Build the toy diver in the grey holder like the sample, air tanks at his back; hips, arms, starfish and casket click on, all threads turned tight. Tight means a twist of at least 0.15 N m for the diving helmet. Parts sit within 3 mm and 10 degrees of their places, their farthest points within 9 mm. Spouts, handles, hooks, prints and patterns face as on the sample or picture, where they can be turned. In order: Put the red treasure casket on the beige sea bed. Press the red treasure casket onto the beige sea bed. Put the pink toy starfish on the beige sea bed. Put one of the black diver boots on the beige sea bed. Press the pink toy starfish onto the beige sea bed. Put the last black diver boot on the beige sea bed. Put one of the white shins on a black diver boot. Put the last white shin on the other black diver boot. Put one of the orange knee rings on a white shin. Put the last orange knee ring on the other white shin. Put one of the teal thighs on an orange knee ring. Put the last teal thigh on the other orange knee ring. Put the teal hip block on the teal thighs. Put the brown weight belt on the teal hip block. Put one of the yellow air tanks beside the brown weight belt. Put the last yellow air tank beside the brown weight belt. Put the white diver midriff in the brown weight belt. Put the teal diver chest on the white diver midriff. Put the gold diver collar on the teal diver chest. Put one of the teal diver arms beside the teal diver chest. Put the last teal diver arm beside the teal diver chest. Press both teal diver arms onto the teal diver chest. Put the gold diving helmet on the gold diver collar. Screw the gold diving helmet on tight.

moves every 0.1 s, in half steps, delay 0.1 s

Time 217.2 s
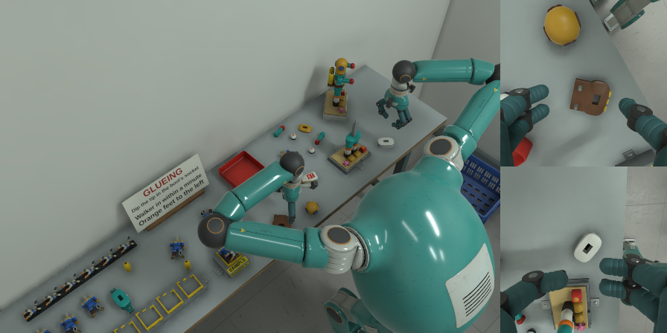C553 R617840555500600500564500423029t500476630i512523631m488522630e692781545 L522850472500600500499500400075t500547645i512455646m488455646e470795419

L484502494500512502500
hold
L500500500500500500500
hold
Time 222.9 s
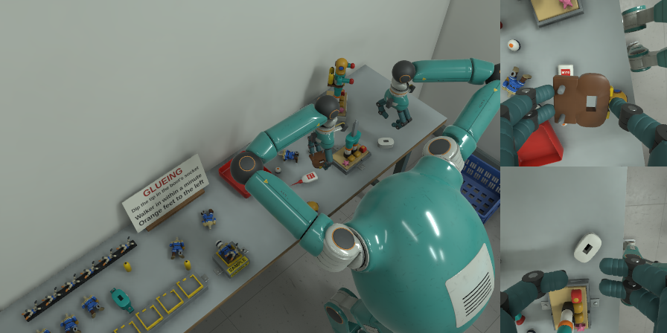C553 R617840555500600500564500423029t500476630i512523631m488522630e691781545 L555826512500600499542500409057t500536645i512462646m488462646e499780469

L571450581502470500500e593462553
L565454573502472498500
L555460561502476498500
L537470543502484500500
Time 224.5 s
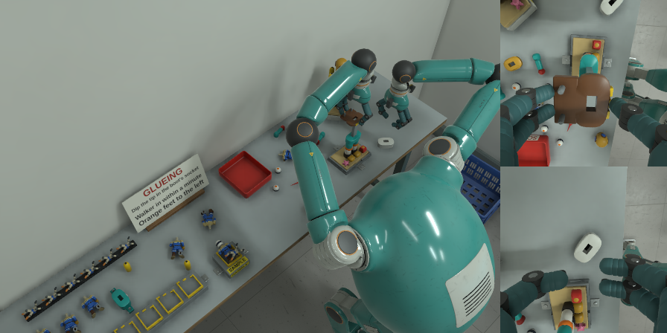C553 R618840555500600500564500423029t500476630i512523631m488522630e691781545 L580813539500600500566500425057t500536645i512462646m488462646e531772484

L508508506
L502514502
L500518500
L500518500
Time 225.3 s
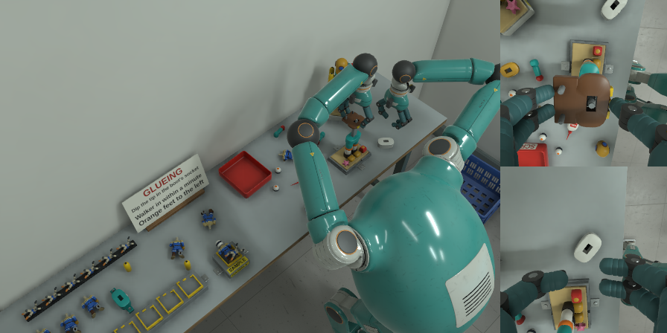C553 R617840555500600500564500423029t500476630i512523631m488522630e691781544 L581819540500600501566500425057t500536645i512462646m488462646e532775485

hold
hold
L500510500
L500522500
L500540500
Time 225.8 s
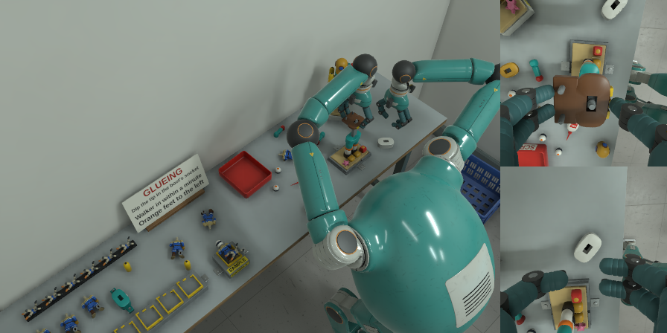C553 R618840555500600500564500423029t500476630i512523631m488522630e691781544 L581820540500600501566500425057t500536645i512462646m488462646e532775485

L500552500
L500552500
L500544500
L500532500
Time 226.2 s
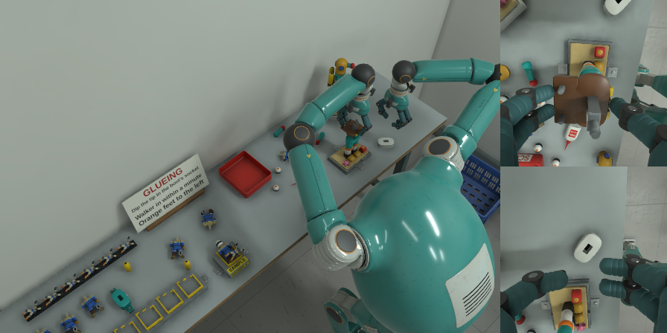C553 R617840555500600500564500423029t500476630i512523631m488522630e691781544 L581830540500600501566500425057t500536645i512462646m488462646e530780487

L500520500t500492499i500507499m500507499
Lt500497500i500502500m500502500
L500502500t500501500i500499500m500499500
Lt500502500i500498500m500498500
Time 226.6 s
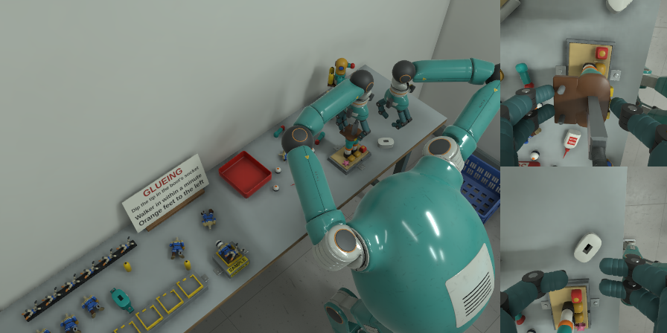C553 R617840555500600500564500423029t500476630i512523631m488522630e691781544 L581835540500600501566500425060t500538645i512461647m488460646e529783487

Lt500503500i500497500m500497500
Lt500504500i500496500m500496500
hold
Lt500503500i500499500m500499500
Lt500502500
hold
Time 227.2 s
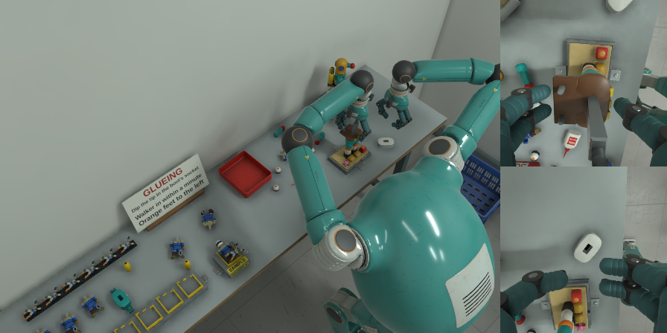C553 R617840555500600500564500423029t500476630i512523631m488522630e691781545 L581835540500600501566500425068t500542645i512457646m488457646e529783487

Lt500501500
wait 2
L494492496500496502500
L486484488500492502500
L474484478500488500500
L464490471500488498500
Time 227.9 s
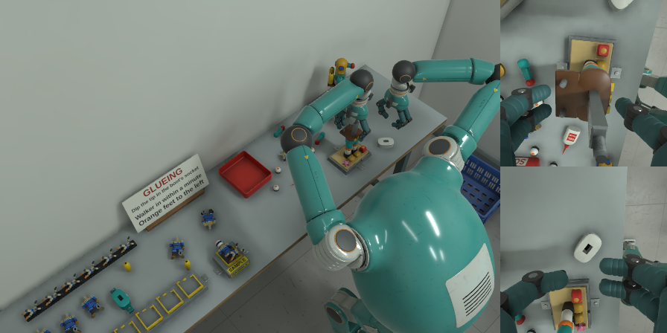C553 R618840555500600500564500423029t500476630i512523631m488522630e691781545 L580833539499600501568501427068t500543645i512457647m488457647e527782486

L460494469498488498500
L460498469498488500500t500496500i500504500m500504500e454492477
L458502467500488502500t500488500i500512500m500512500e454490475
L458502467500488500500t500488500i500512500m500512500
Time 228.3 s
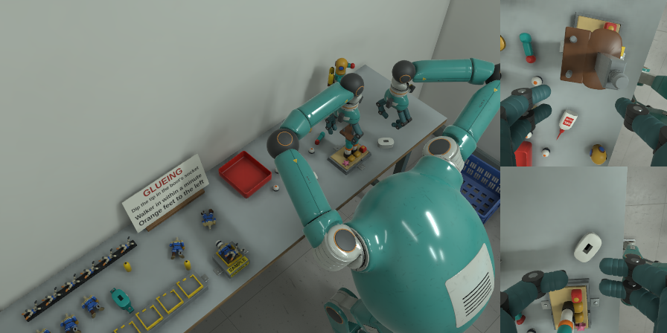C553 R617840555500600500564500423029t500476630i512523631m488522630e691781544 L571831532500600500575500434068t500543645i512458647m488458647e517780482

L458504469498488500500t500488500i500512500m500512500
L458504469498488500500t500488500i500512500m500512500
L453504465500488500500t500498500i500502500m500502500
L447506459500486500500t500494499i500504499m500504499
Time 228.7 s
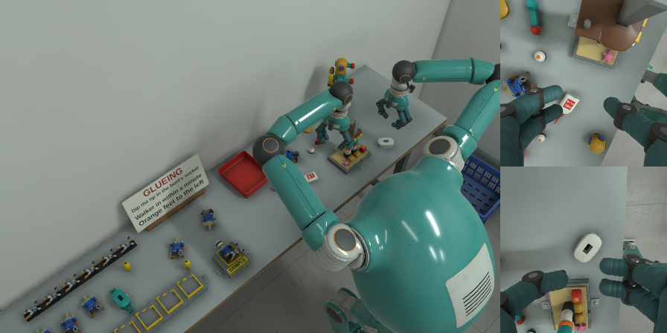C553 R618840555500600500564500423029t500476630i512523631m488522630e691781544 L560832524500600501581501442036t500527646i512473647m488473647e503780473

L431508447498482500500t500497500i500505500m500505500
L417510435498480500500t500495499i500504499m500504499
L411510429500478500500t500498500i500502500m500502500e425502413
L409510427500476500500t500498500i500501500m500501500e431502405
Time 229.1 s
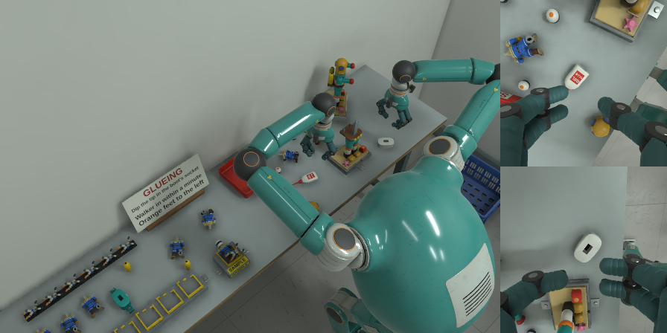C553 R617840555500600500564500423029t500476630i512523631m488522630e691781544 L544834511500600501589501454029t500523645i512477646m488477646e488781458

L407510427498476500500t500495499i500503500m500503500e439506401
L407510429498476500500t500499500i500500501m500500501e446506395
L407512429498474500500t500496499i500503499m500503499e454510391
L407512427498474500500t500503501i500500501m500500501e464508387
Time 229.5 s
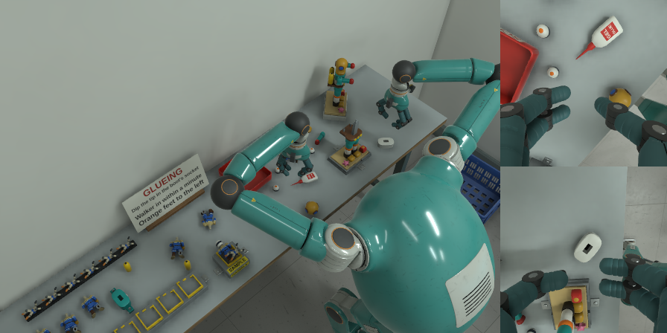C553 R617840555500600500564500423029t500476630i512523631m488522630e691781544 L524837495500600501596500471025t500520645i512478646m488478646e476783434

L407512427498476500500e474506382
L407512427500476500500e486508384
L407512427500476500500e496506386
L407510429500476500500e506502392
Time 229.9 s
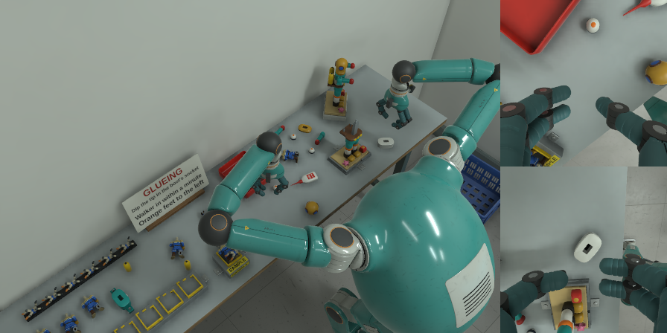C553 R617840555500600500564500423029t500476630i512523631m488522630e691781544 L503839479500600500600500490027t500522645i512478647m488478647e472785407

L407510429498476502500e512502398
L407510427498476502500e521498406
L407512427500476500500i500500499
L407512429500476500500
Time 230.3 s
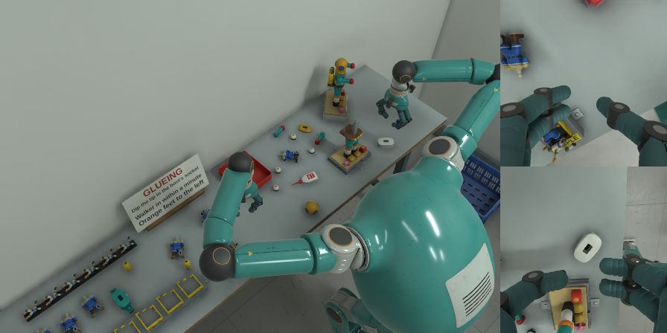C553 R617840555500600500564500423029t500476630i512523631m488522630e691781544 L485841464500600500600500507027t500523645i512478647m488478647e475784391

L407510429500476500500
L407510429500476502500
L407512427498476502500
L409512429498476500500
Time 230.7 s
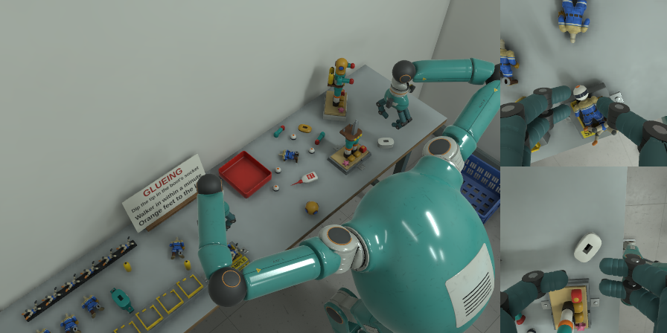C553 R617840555500600500564500423029t500476630i512523631m488522630e691781544 L465844448500600500597500525027t500523645i512478646m488478647e481784375

L417510437500478500500
L431508445500482502500
L451506461500488502500
L470504478500492502500
